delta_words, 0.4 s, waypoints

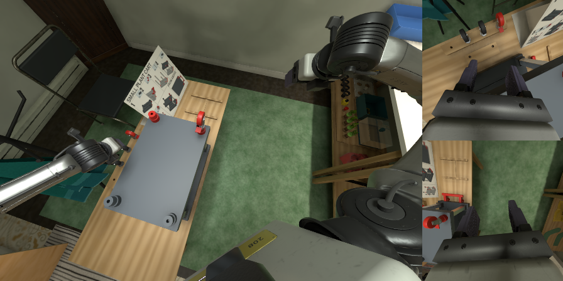R 265 343 327, 1 91 42, 100 0 -2, 58. L -390 553 180, -26 88 40, 75 -8 65, 56. Base. Head -29 69. Camera 872, 0 93 36, 100 0 0

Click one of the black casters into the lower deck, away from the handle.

R right 0 L left 84 down 120 near 4 tipnear 6 ccw 21 tipright 3
